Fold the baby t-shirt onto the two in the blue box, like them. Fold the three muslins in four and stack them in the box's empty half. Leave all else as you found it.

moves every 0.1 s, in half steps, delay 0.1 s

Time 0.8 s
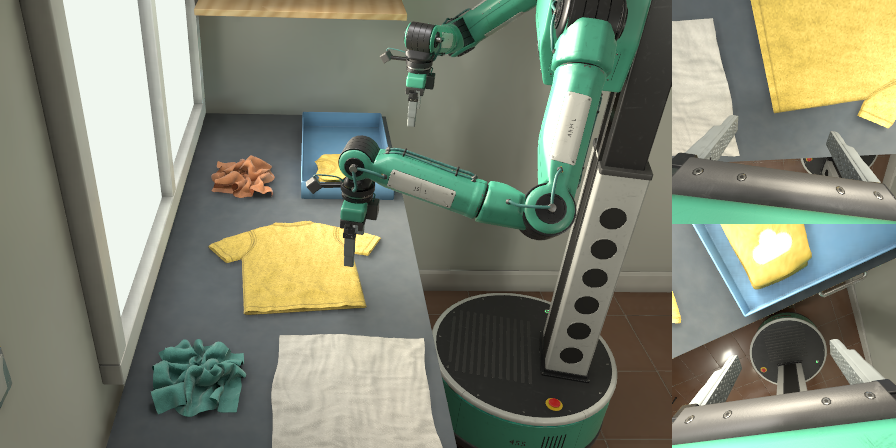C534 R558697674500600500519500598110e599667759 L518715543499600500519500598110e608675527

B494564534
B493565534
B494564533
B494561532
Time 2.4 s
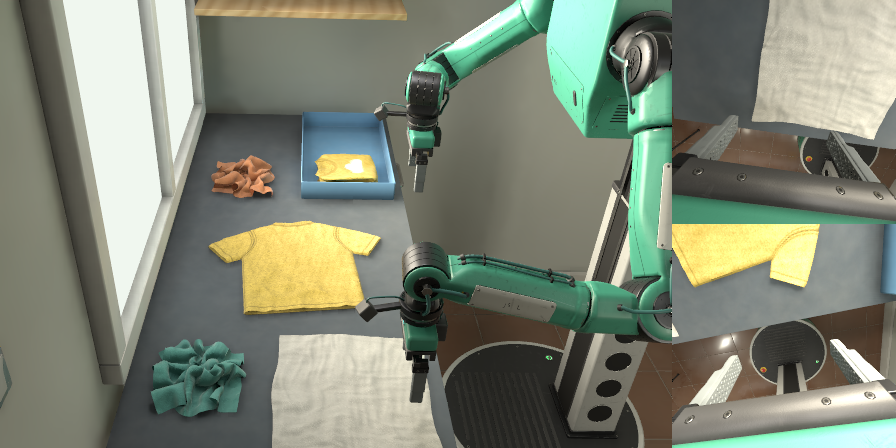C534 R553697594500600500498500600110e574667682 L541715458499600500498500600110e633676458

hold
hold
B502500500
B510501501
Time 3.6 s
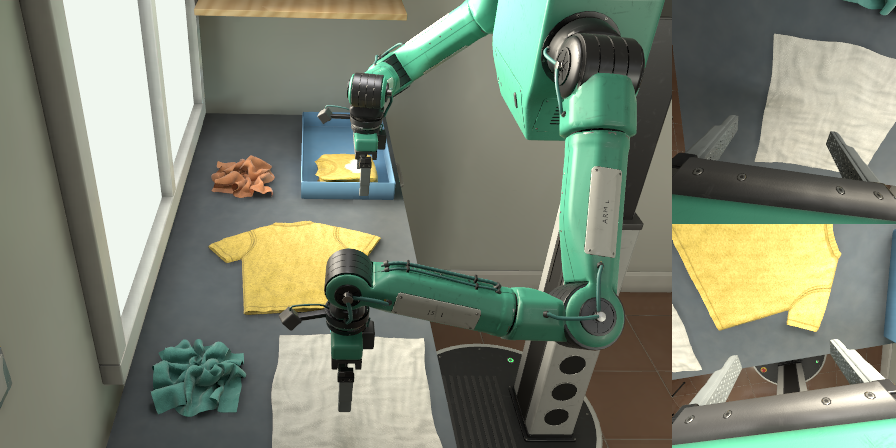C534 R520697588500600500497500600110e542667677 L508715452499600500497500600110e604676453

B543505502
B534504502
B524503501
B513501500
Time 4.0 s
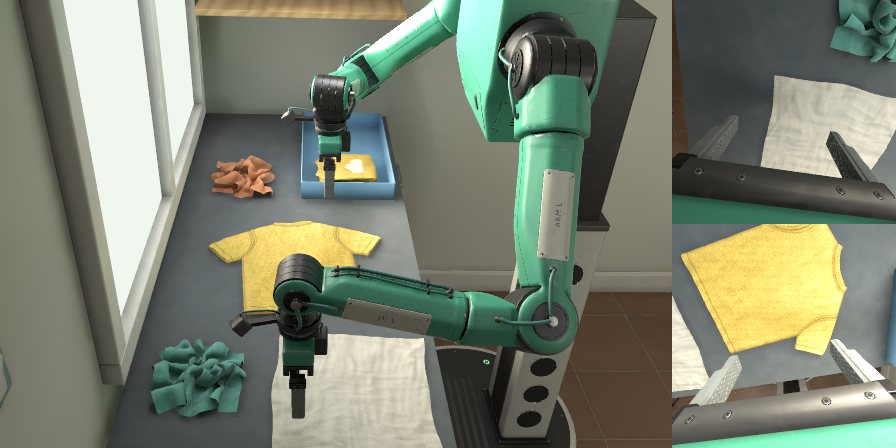C534 R502697585500600500496500600110e523667674 L492715449499600500496500600110e587675450

hold
hold
hold
hold
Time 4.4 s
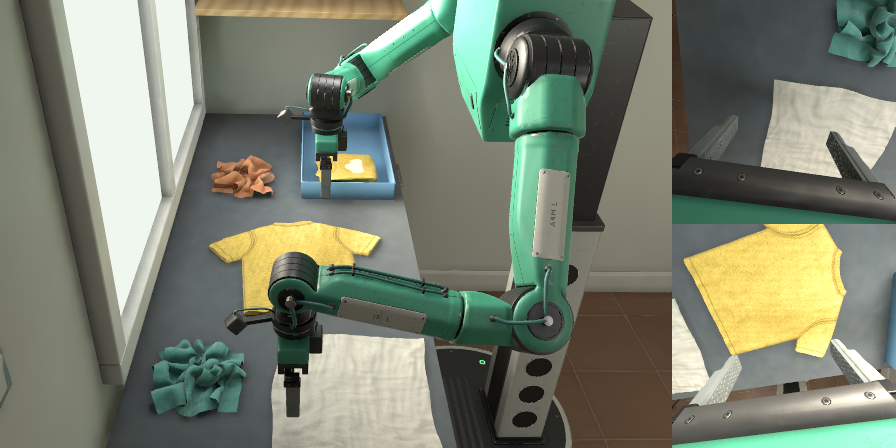C534 R501697585499600500496500600110e520667673 L491715449499600500496500600110e584675450

hold
hold
hold
hold
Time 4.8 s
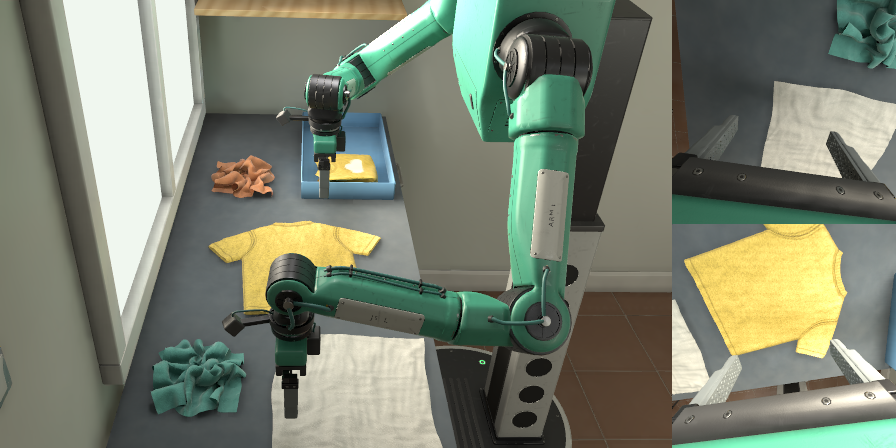C534 R500697585500600500496500600110e520667673 L490715449499600500496500600110e583675450

hold
hold
R501504503 L501504503
R501518503e498518499 L501516503e496518500
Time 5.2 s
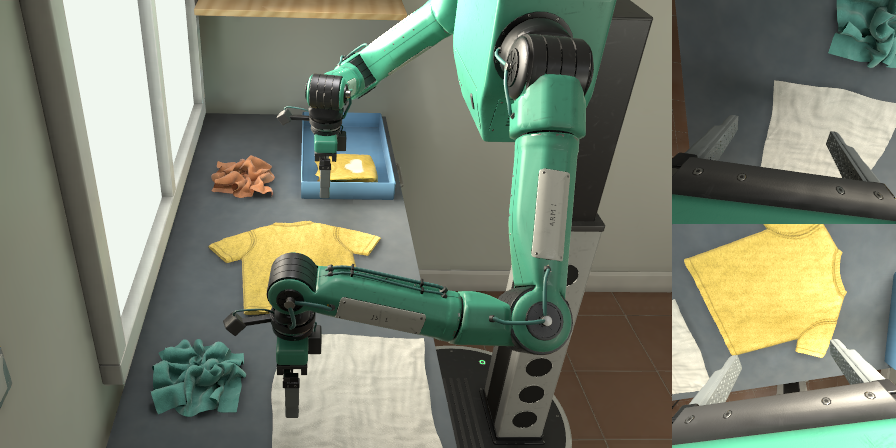C534 R501697585500600500496500600110e520667673 L490715449499600500496500600110e583675450

R502534501e498536499 L502532501e496536500
R502546501e500544500 L502544501e497546501
R502548501e502544501 L501548503e497544503
R503546503e502542501 L503546503e497544501
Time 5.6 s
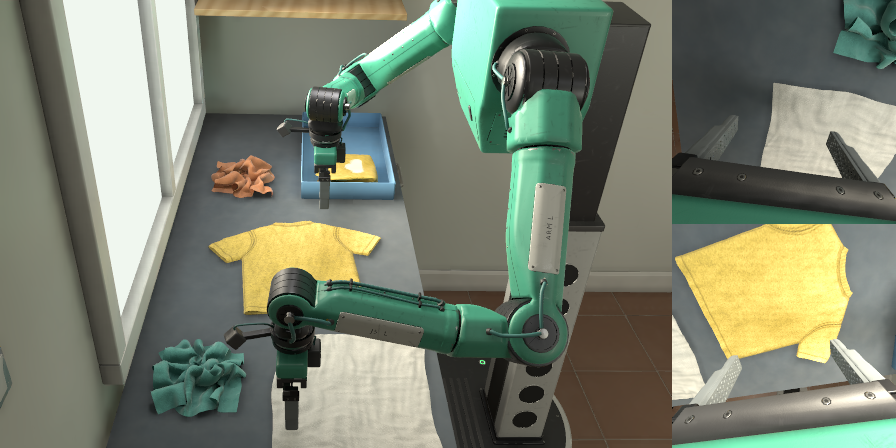C534 R501705585500600500496500600110e520674673 L490723449499600500496500600110e583682450

R501542503e500542500 L503540503e497542501
R501534503e496540498 L502532501e496540500
R502520501e495532496 L502518501e494534498
R502504501
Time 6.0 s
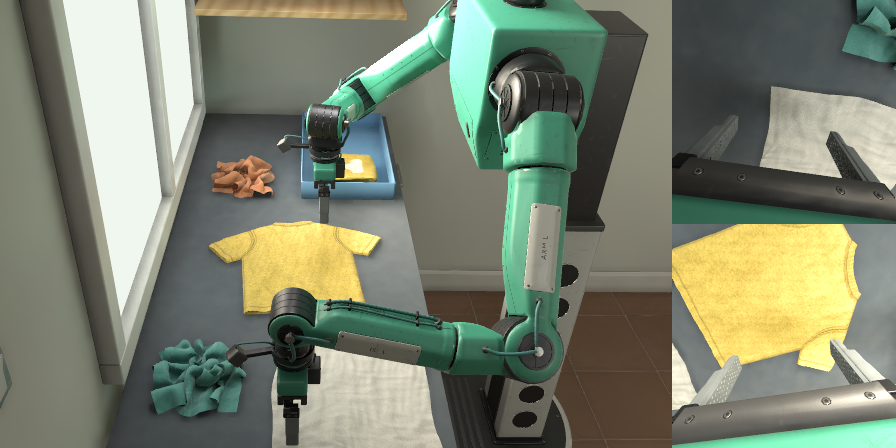C534 R501714585500600500496500600110e520683673 L490732449499600500496500600110e583691450

hold
hold
hold
L501500503
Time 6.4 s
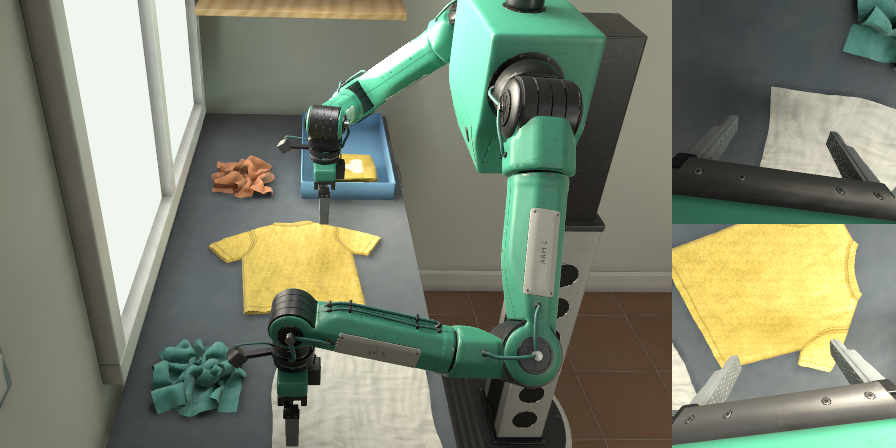C534 R501714585500600500496500600110e520685673 L490732449499600500496500600110e583693450

R507502505500500500490 L506500518500500500490
R515504511e499492513 L515498543
R522506516500498500482e494484524 L522496566500498500487
R525508517e493476527 L526496578e512516518
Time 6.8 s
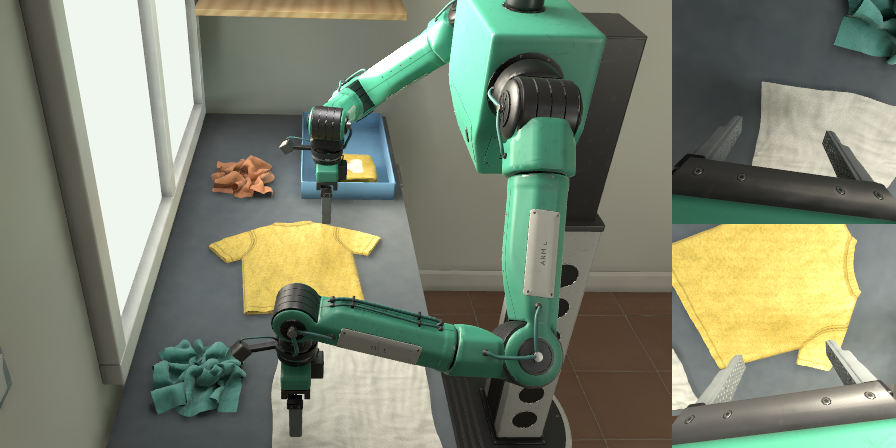C534 R502715586500600500496500600090e520684674 L492732455499600500496500600090e584694451

R527510518500498500487e492474529 L528498583500498500487e514508508
R529510519e490472528 L529500586500498500500e509494493
R531514519500498500487e497478529 L531500591500498500487e506498496
R533514520 L532500596500498500500e499498497
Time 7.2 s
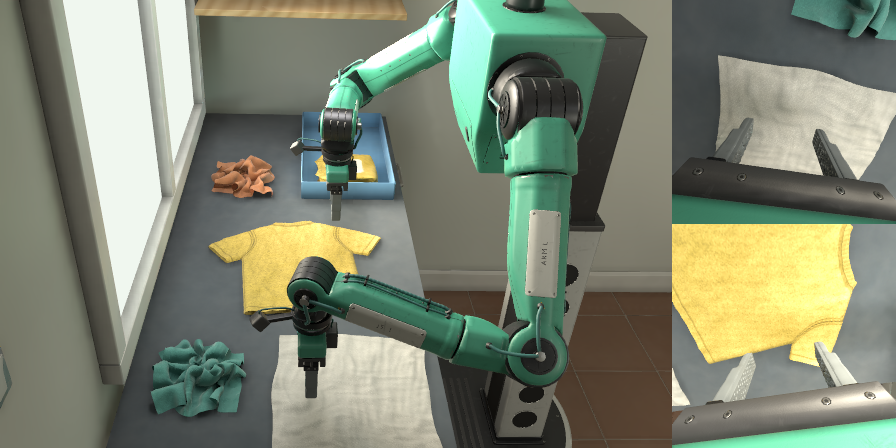C534 R508717590499600500494500600064e518679681 L498733473499600500495500600064e588696453

R533514520498498499487 L534500601500498500487e496508509
R534516523 L534498601500498500500e490510513
R534518523501498498487 L534500601503498499486e487510516
R533518520 L532502600503498499500e486520529
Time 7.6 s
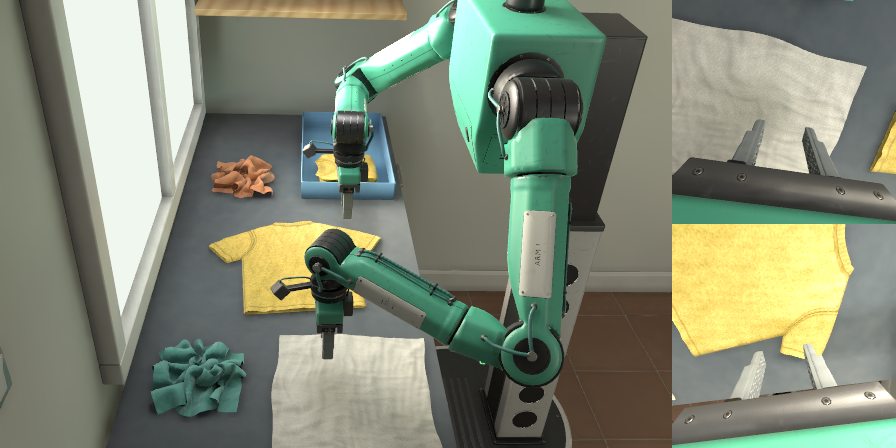C534 R515721594500600499493501600038e521679686 L505733494499600499493501600038e588697454

R532520518500496500500 L531502597500498500500e481520529
R532522518 L532502596500498500500e477516525
R529522519500498500500 L530504588500496500500e482520534
R527522518500498500500 L527504585
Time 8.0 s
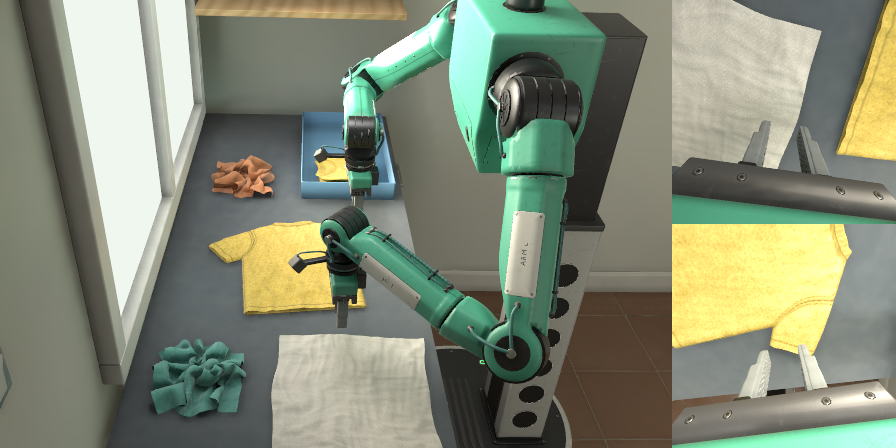C534 R521726598500600500491500600034e526680690 L512734515500600499491501600034e584700459

R525522517 L525504580
R524524514500498500500 L524504573503498499500
R521524511 L523506564
R517522511500498500500 L520506556500498500500
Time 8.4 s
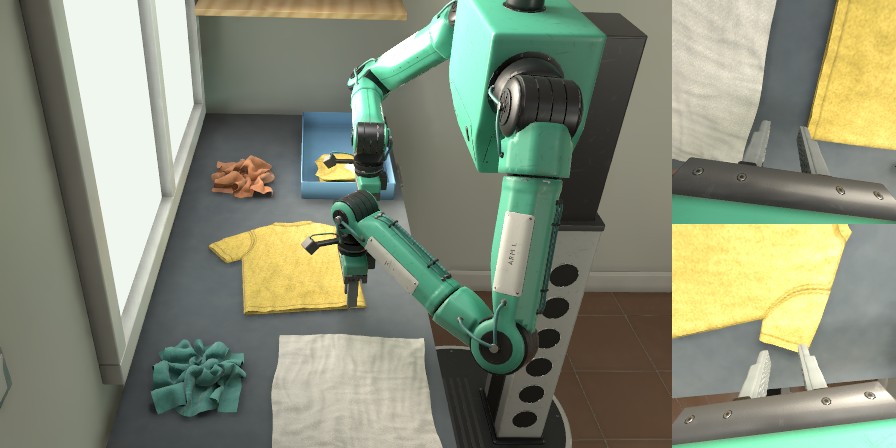C534 R527731601500600500489500599034e530681694 L517735532500600500489500599034e582706470

R515522511500498500500 L517508548
R514524508500498500500 L514508540500498500500
R510522506500498500500 L512508533
R509520504500498500500 L510510528500498500500
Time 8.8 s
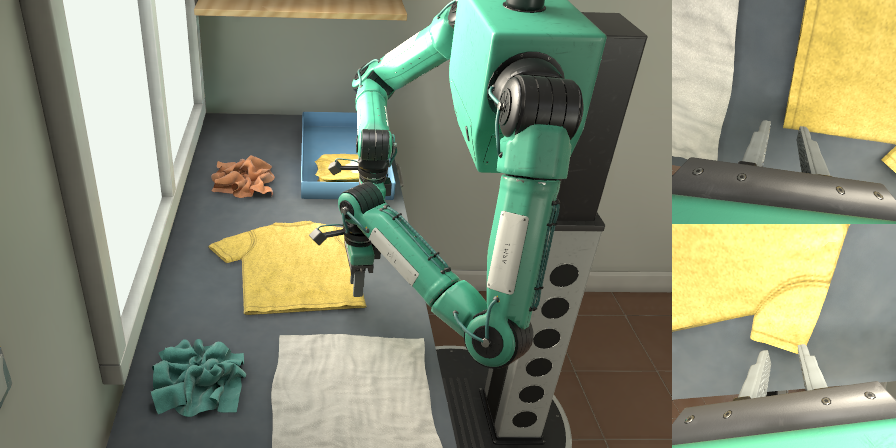C534 R529737603500600500488500599034e533681696 L520737542500600500488500599034e582710478

R507522503 L510512524
R507522503 L509516521
R507520503500498500500 L508520518
R506518502 L505520515502498501500
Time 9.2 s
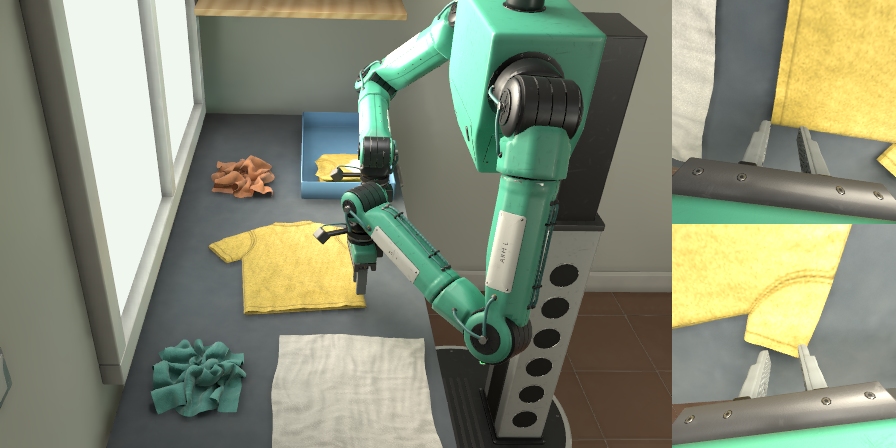C534 R531741604500600500487500599034e535682697 L521741547500600500487500599034e582711482

R504518502 L504520510
R504516502 L505520509
R504514502 L504518506
R502514501 L504516502
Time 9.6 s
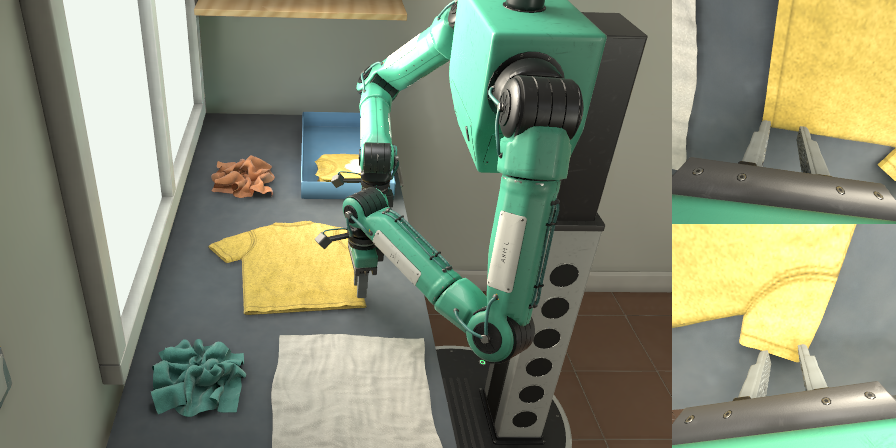C534 R531745605500600500486500599034e536683697 L522745549500600500486500599034e584712483

R503510499 L502510501
L500504500
hold
hold
L503498499
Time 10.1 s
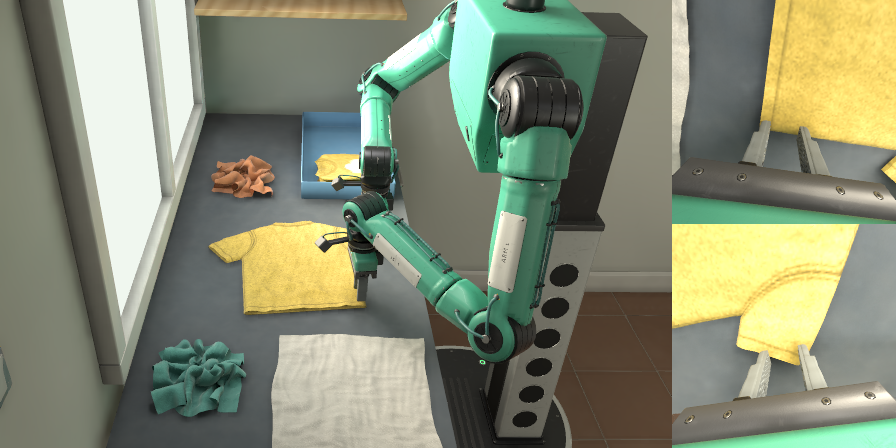C534 R531747605500600500486500599034e537684697 L522747550500600500486500599034e584712483

hold
hold
L503498499
hold
L503498499
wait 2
L503500499
R503500499 L503502499
R503502499 L503504499
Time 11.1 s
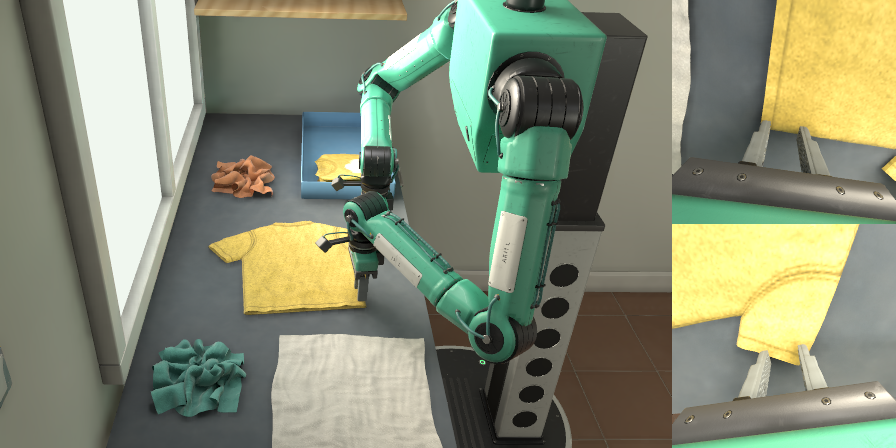C534 R531747605500600500486500599034e537684697 L522747549500600500486500599034e585712483

R502504501 L502504501
R502504501500498500495 L502504501500500500496
R502504501 L500504500
R501504498 L501504498
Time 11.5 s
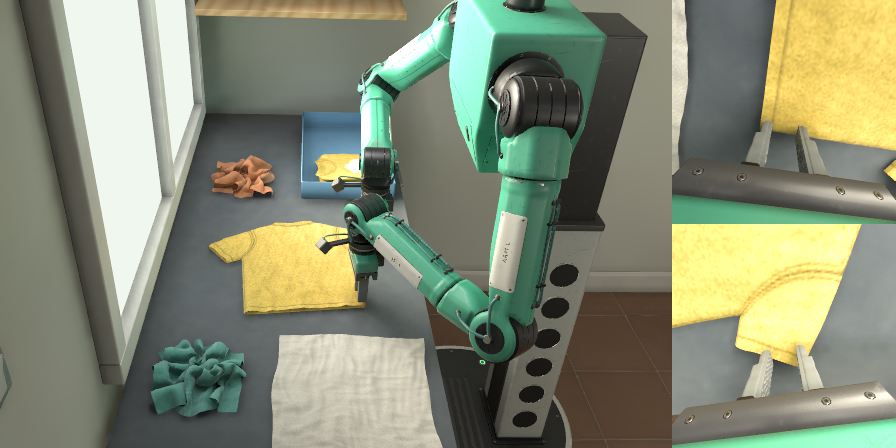C534 R531748605500600500485500599029e537684697 L522748549500600500486500599030e585712483

R501504498 L503504499
R502504501500500500495 L502504501500500500495
R502504501 L502504501
R502504501 L502504501
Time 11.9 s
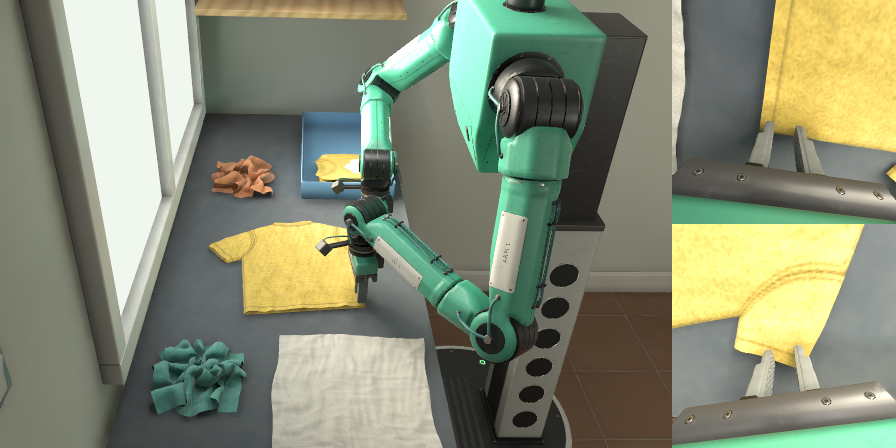C534 R531749605501600500485500599024e537684697 L522750549500600500486500599025e585712483

R501504498 L503504499
R501504498500500500495 L501504498500500500494
R503504499 L501504498
L502504501
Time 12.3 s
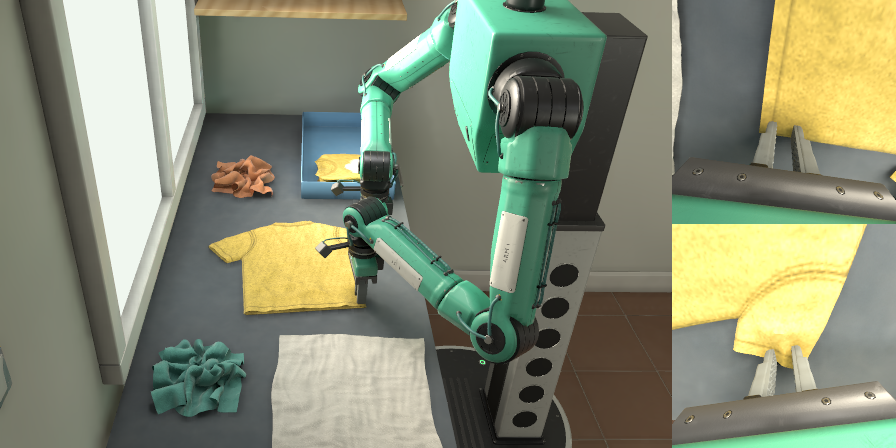C534 R531751605501600500485500599019e537684697 L522751549500600500486500599019e586712483

R502504501 L502506501
R502504501500500500494 L502504501500500500496
hold
L501504498
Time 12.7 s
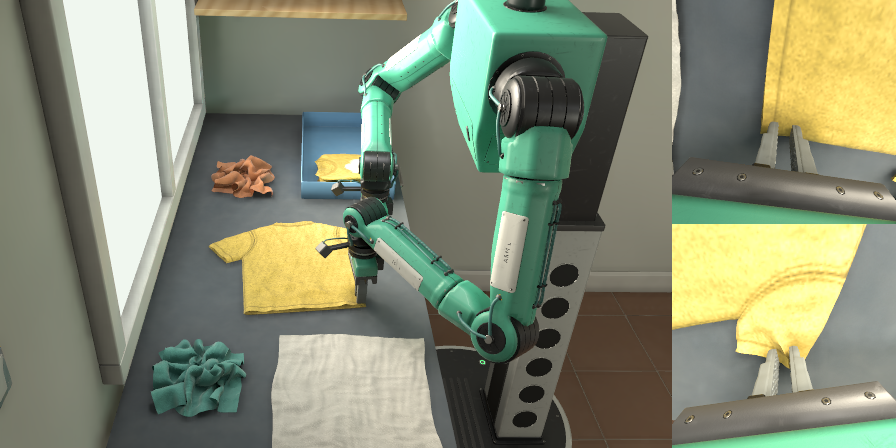C534 R531751605500600499485501599014e538684697 L522751550500600500486500599015e586712483

hold
R502504501502502501496 L503504499500500500495
hold
R502502501500500500497 L503504499500500500497
hold
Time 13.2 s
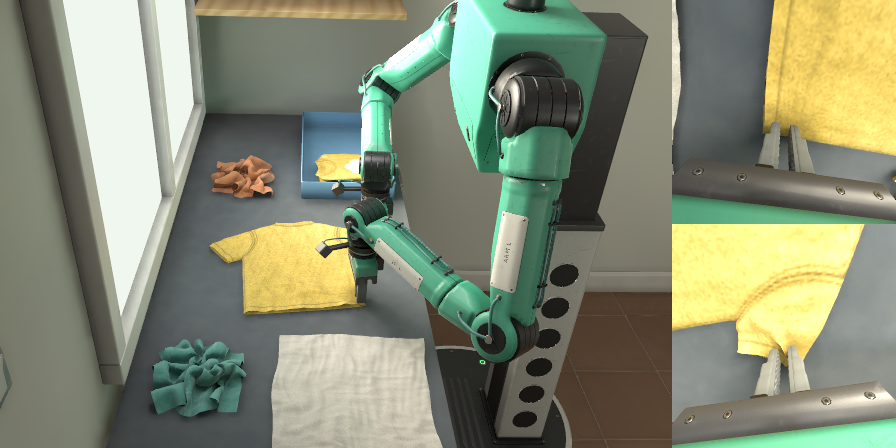C534 R531751604500600500486500599006e538684697 L522751550500600500486500599007e586712483

R502504501500500500497 L503504499498498499497
hold
L503504499500500500500
hold
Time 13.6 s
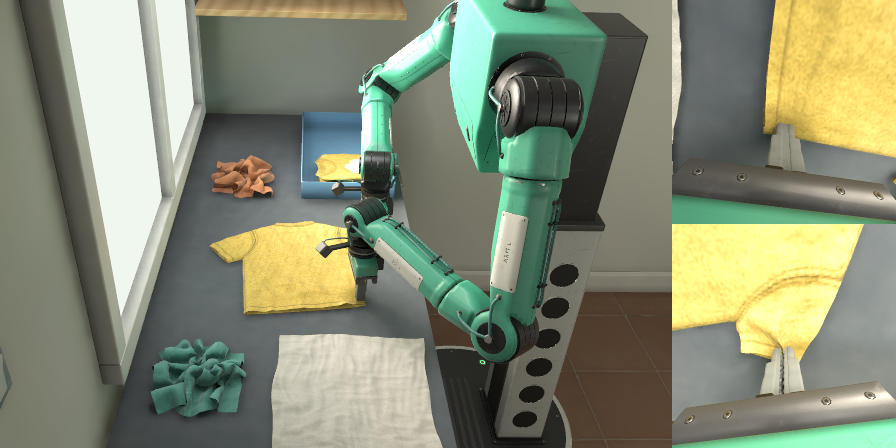C534 R531751605500600499486501599002e538684697 L522751550500600500485500599000e586712484

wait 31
L503506499
hold
L503504499
hold
hold
hold
hold
hold
hold
hold
hold
hold
hold
hold
hold
hold
hold
hold
hold
hold
hold
L501494498500508500500
L501488498499516497500
L502484501499520497500
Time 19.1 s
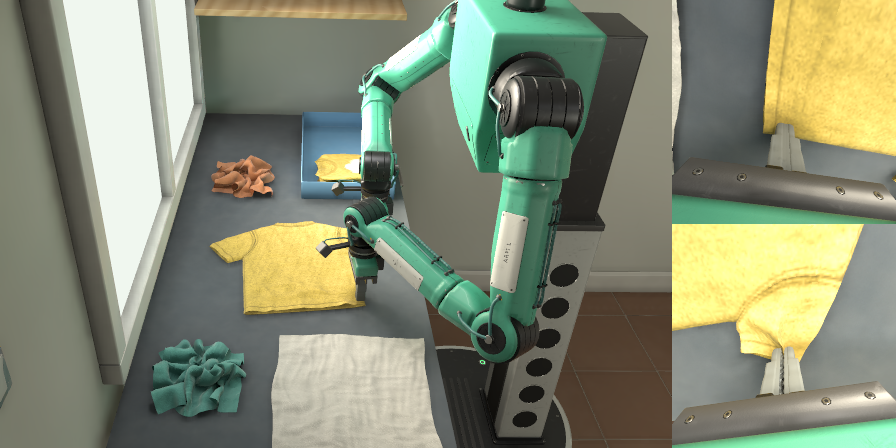C534 R531751605500600499486501599002e538684697 L522750549500600500488500599000e585712483

L502484501500522500520
L500488500502524501500
L501494498500524500526
L502496496500526500500
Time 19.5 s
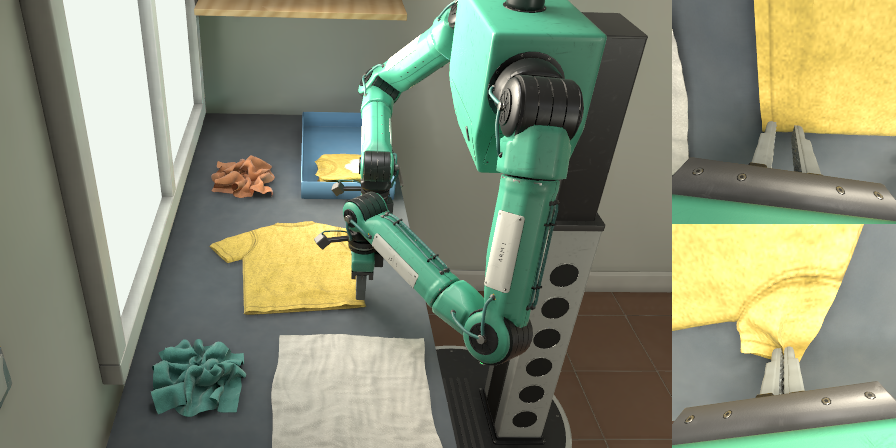C534 R531751605500600499486501599002e538684697 L522748549500600500504500600020e582711480

L500494496500528500500
L500494494500528500500
L500496494500530500500
L499498493501530498500
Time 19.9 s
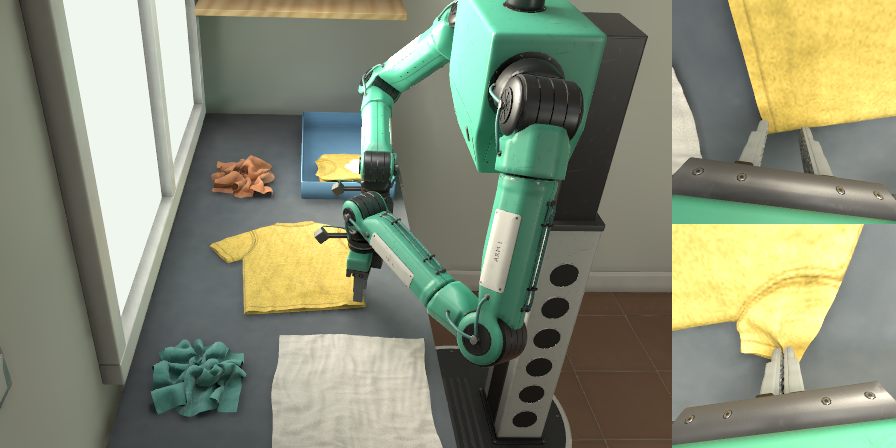C534 R531751605500600499486501599002e538684697 L522747548500600499525501597038e578709477

L499498493501530498500
L499498491500532500500
L499496491502532501500
L500498494502532501500
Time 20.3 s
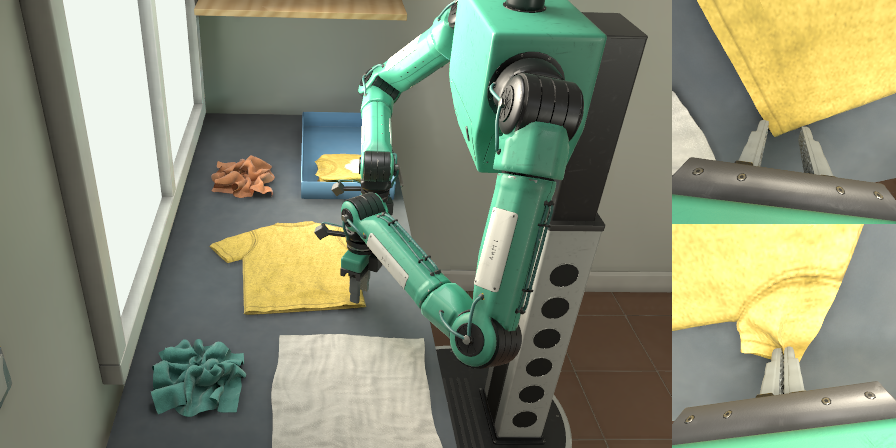C534 R531751605500600499486501599002e538684697 L521746547501600499547500588038e574706472

L499498493500532500500
L500498496500530500500
L501498498500530500500
L501500498500528500500
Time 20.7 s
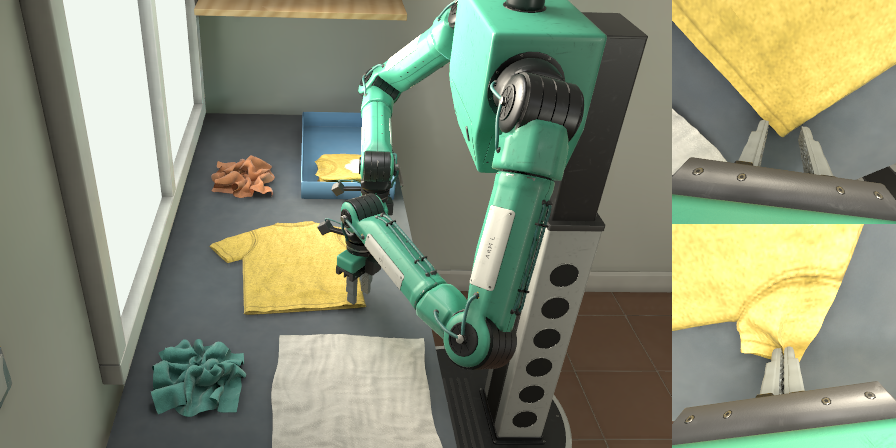C534 R531751605500600500486500599002e538684697 L521746546500600500566500575038e570703468

L502500501500528500500
L502500501500528500500
L502502501500528500500
L501502498500528500500
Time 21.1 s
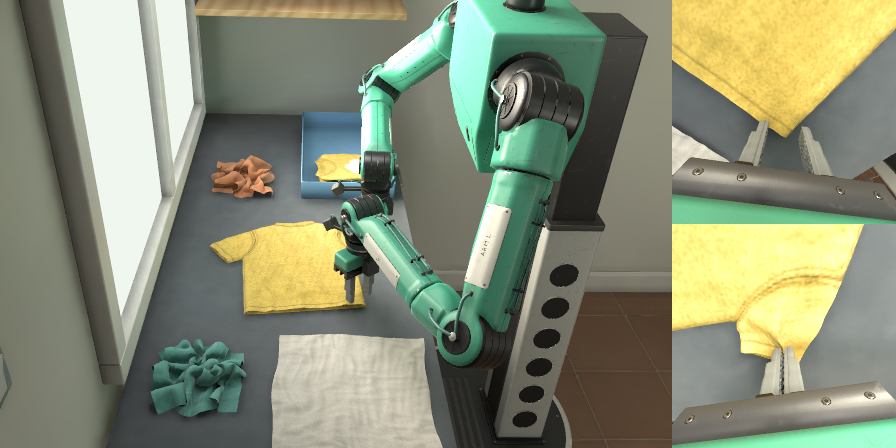C534 R531751605500600500486500599002e538684697 L521746546500600500581500559038e567701466

L501502498500528500500
L502504501501528498500
L502504501501526498500
L500504500502526501500
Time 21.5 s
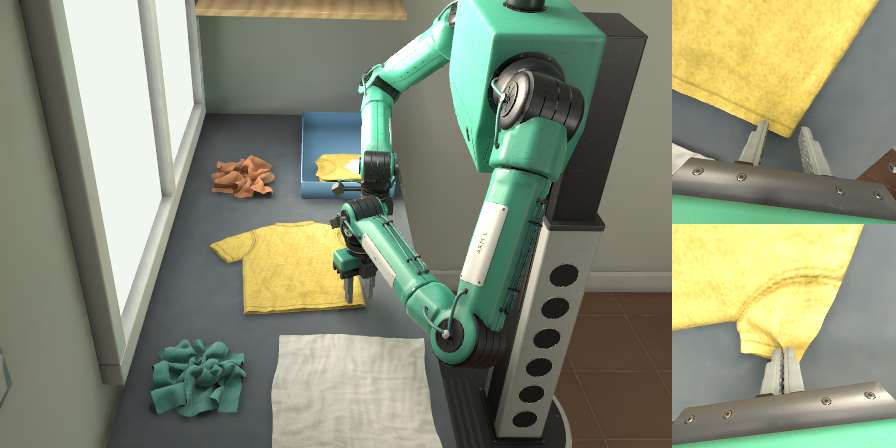C534 R531751605500600500486500599002e538684697 L521747545501600499592499540038e564699464

L502506501502526501500
L503506499500528500500
L500506500500526500500
L502504501500514500500
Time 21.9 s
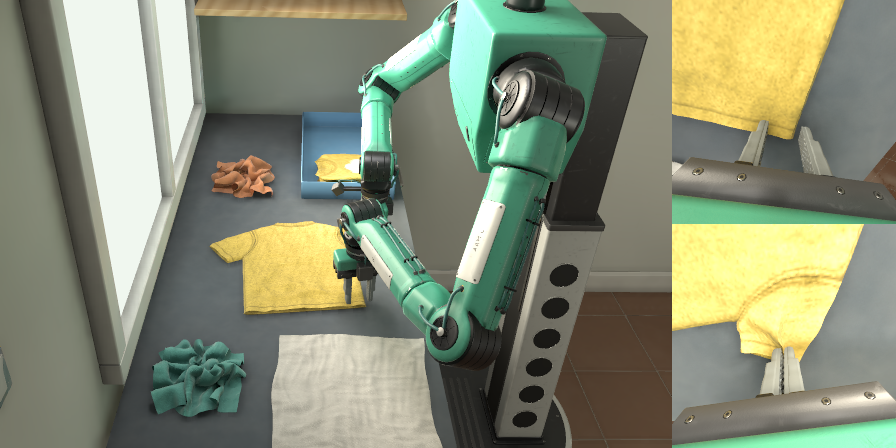C534 R531751605500600500486500599002e538684697 L521749545501600500598499521038e561697462

L502500501500504500500
hold
hold
hold
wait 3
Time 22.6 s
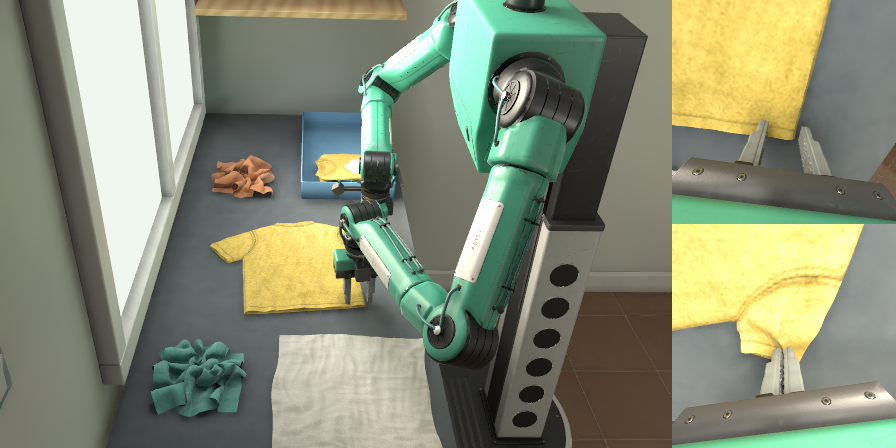C534 R531751605500600500486500599002e538684697 L521749546501600500599499514038e560696462

L500500500
L500502500
L500504500500500500495
L500504500
L497504501500500500496
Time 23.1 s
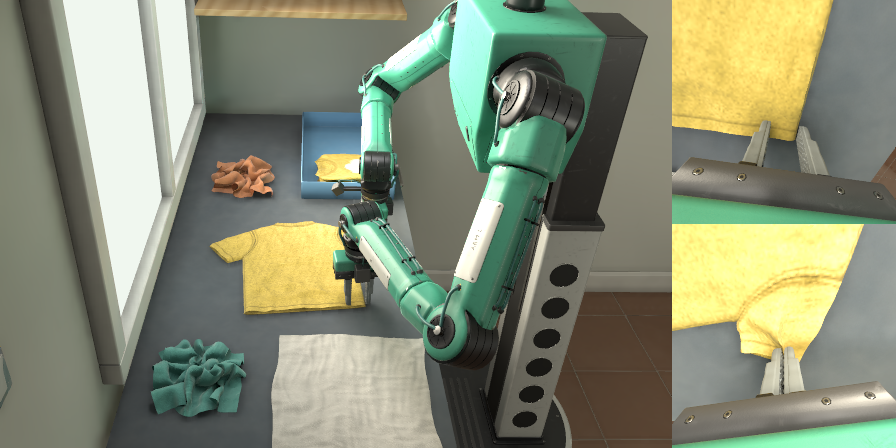C534 R531751605500600500486500599002e538684697 L521750545501600500599499514033e560697462

L496502500
L496502500499500502494
L496504498
L496504498500500500496
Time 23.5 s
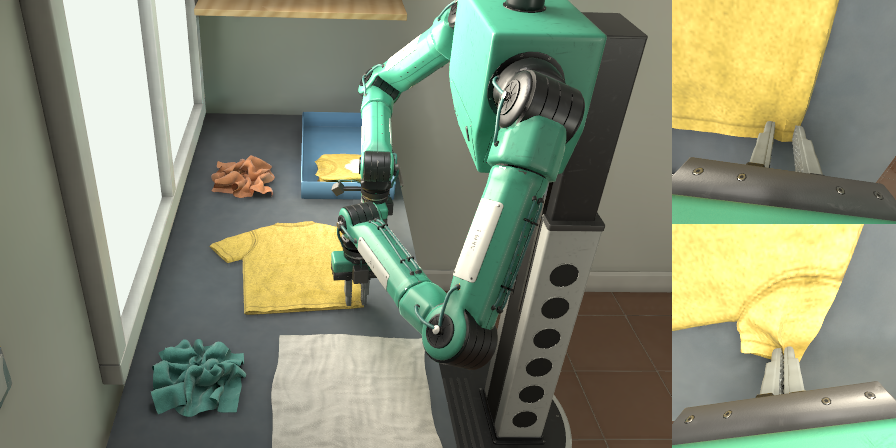C534 R531751605500600500486500599002e538684697 L520751546500600499599500514023e560697462

L494506498
L496506498500500500495
L494504498
L496504498500500500496
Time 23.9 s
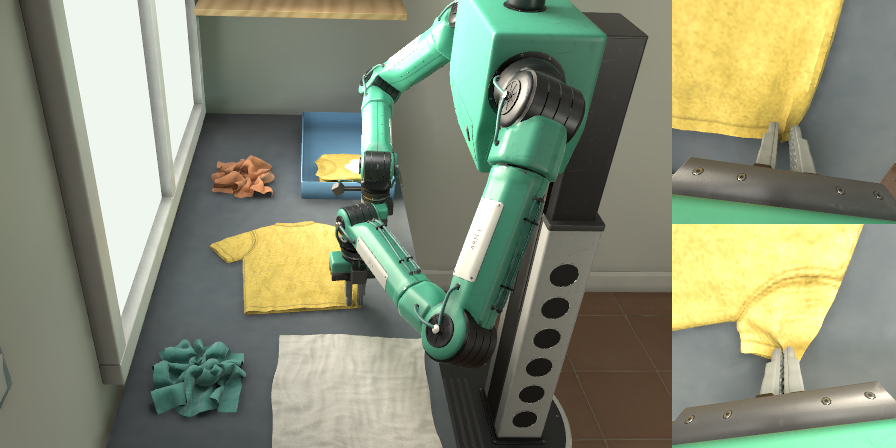C534 R531751605500600499486500599002e538684697 L519751545500600500599500514014e560697463

L494504498
L494504498500500500497
L494504498
L496504498500500500495
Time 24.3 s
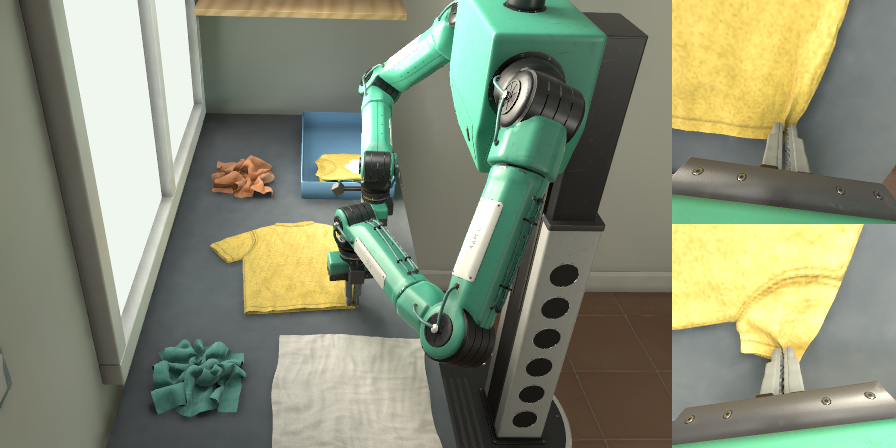C534 R531751605500600499486500599002e538684697 L518751545500600500599500514005e559696463

L496504498
L496504498
hold
hold
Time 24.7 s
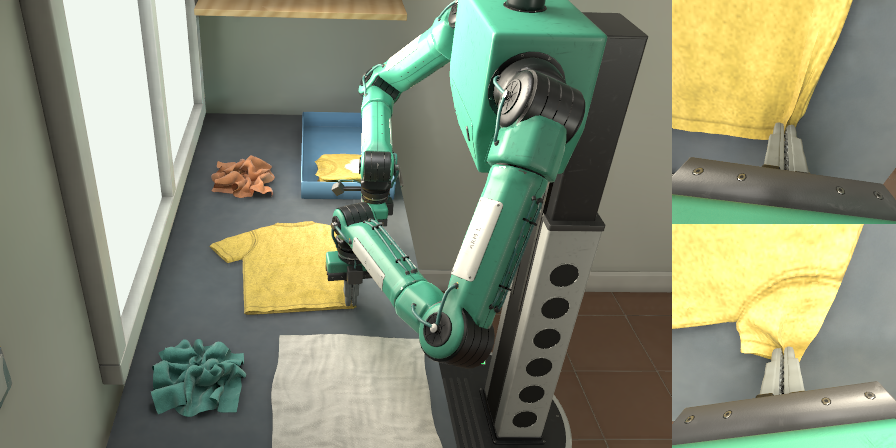C534 R531751605500600499486500599002e538684697 L517751545501600500599499514002e559696463

hold
R500488500502500496500 L501496498501500498500
R498474499500500494500 L499490497500500496500
R496466498501500492500 L498488499500500494500
R496466498501500492500 L500486500500500494500
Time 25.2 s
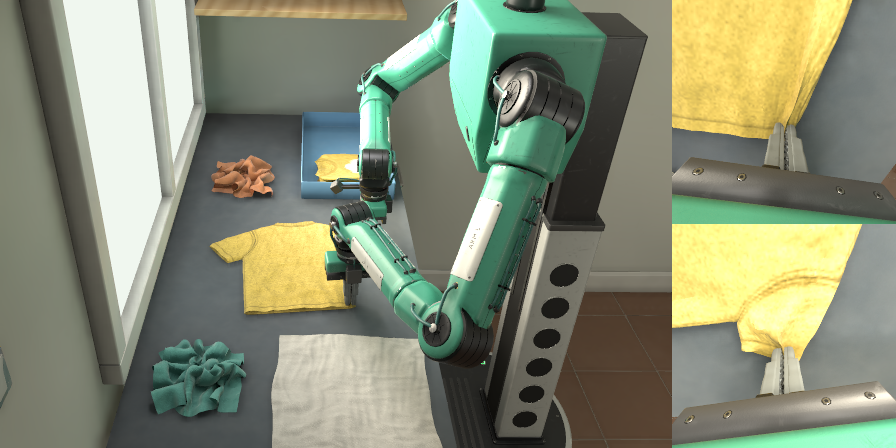C534 R531748604502600500486501599002e536684697 L516750545502600500599498514002e558696463

R490466498501500492500 L500484500500500494500
R484464498501500492500 L498484499501500492500
R480464496501500492500 L496486498501500492500
R476466494502500490500 L494488498501500492500
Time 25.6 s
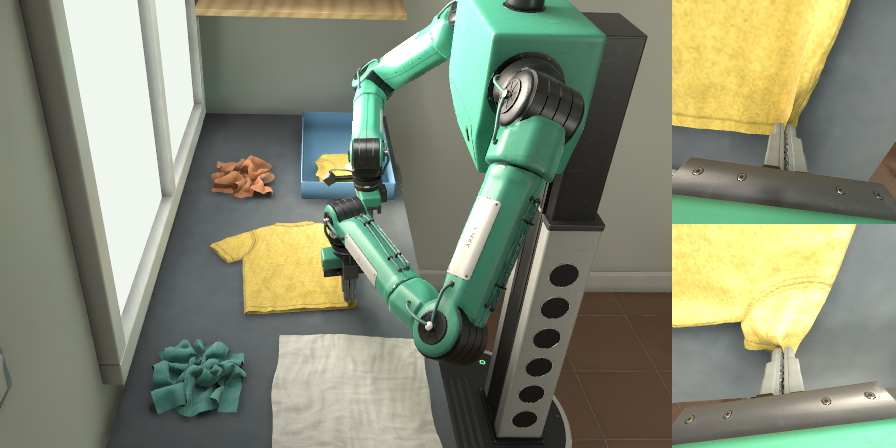C534 R529741604509600501486500599002e533681696 L516747545507600501599493514002e556695463

R472468495502500490500 L494488500501500492500
R467468495502500490500 L492488499501500492500
R463472495502500490500 L490488498501500492500
R459474494502500490500 L490488498501500492500
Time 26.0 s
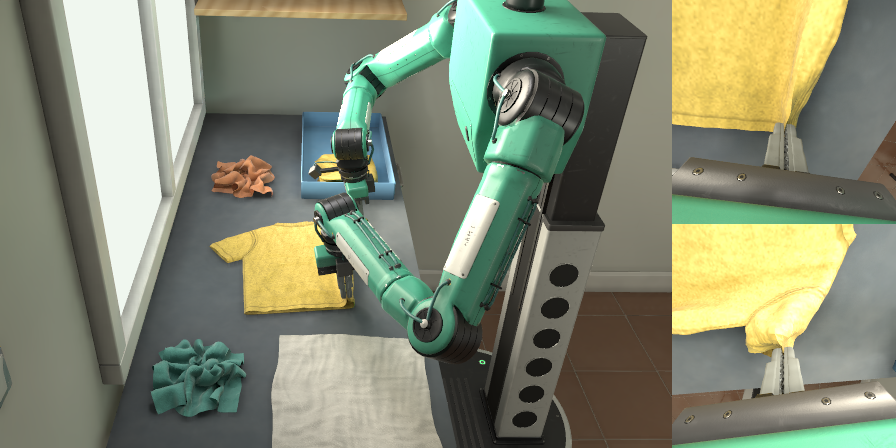C534 R522734603516599502486500599002e527678694 L514744545514599502598486514002e554695464

R454478492502500490500 L489490500501500492500
R451482493502500490500 L487490499502500490500
R448486494500500489500 L486492496502500490500
R448490494500500489500 L486494496501500492500
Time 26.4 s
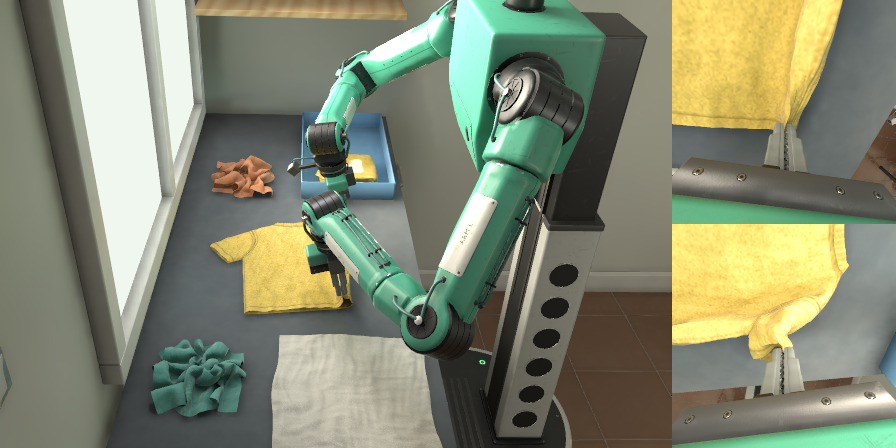C534 R512729602524597504486500599002e521675690 L511742544520598503597479514002e551694465

R447494493502500490500 L488496497501500492500
R449500492502500490500e479500467 L488498497499500491500
R449504492501500492500 L486500498499500491500
R451508493501500492500 L486500498502500490500
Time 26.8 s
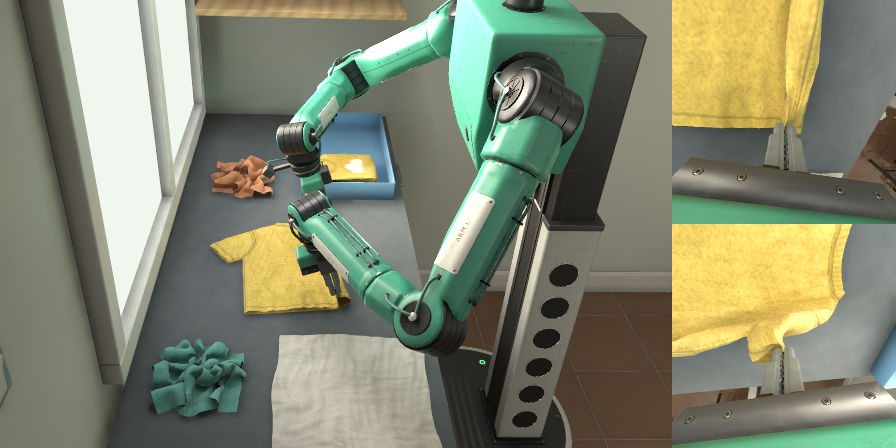C534 R500728600532595505486500599002e516673685 L508742544527596503595473514002e548694467

R454514496502500490500 L488502497502500490500e482494506
R457518495502500490500 L490504498501500492500e480488502
R461520495501500492500 L492504499501500492500e478486502
R467522495501500492500 L492504499501500492500e480488502
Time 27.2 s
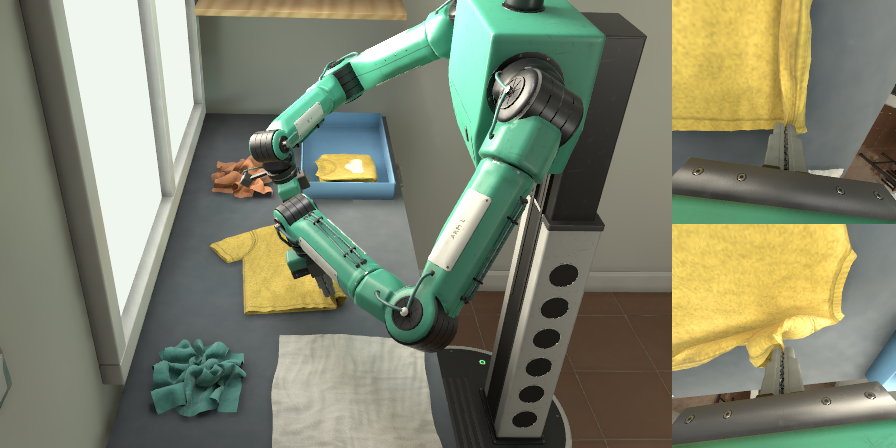C534 R490731599540592506486500599002e512673678 L505742543534594504593466513002e544692468

R471524497501500492500 L492506499500500494500e485494505
R475526498501500492500 L494506498501498492500
R482526497501500492500 L496506498501500492500
R484526498501500492500 L497506501500500494500
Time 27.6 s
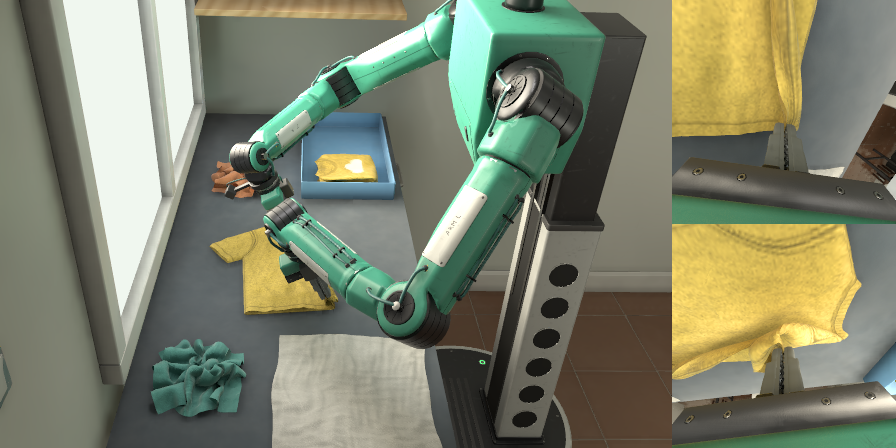C534 R483737597546589507486500599002e509674671 L503744543539592506591460513002e541691469

R487526499501500492500 L497508501500500494500
R491526501500500494500 L498508499500500494500
R496526500500500494500 L500506500500500494500
R500522500502500494500 L502504501500500494500
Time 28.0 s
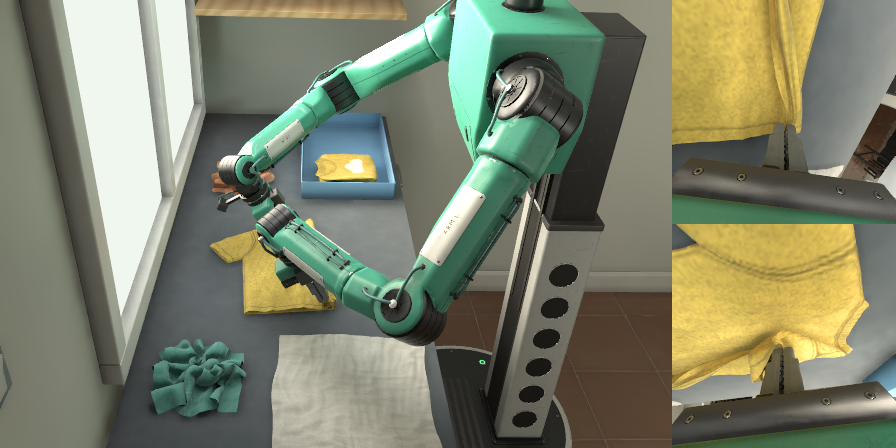C534 R479743597552585507486500599002e508675665 L502746543544590506589455513002e540691471

R503512499
R502504501500500500500 L502500501
hold
hold
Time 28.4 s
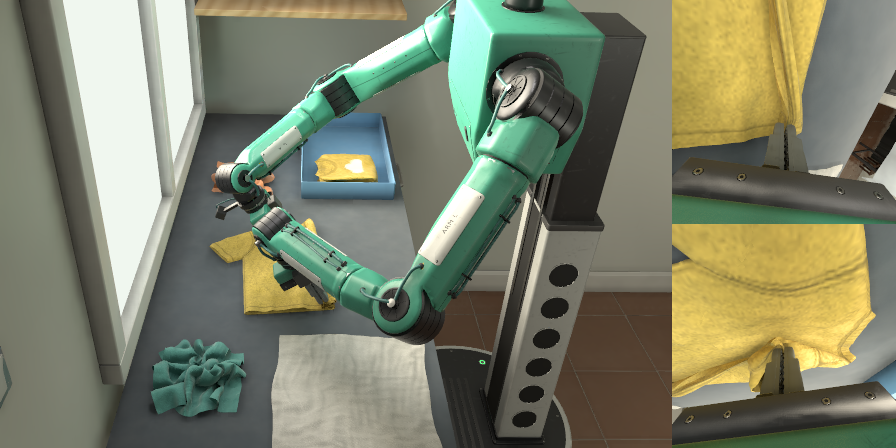C534 R479746597554584508486500599002e508676662 L502747543547588506587453513002e540691471

hold
hold
R512482503499500502500 L508496501e495494496
R521468507498500504500 L514494502e493490491
R527462509500500506500 L516494502501500498500e493488491
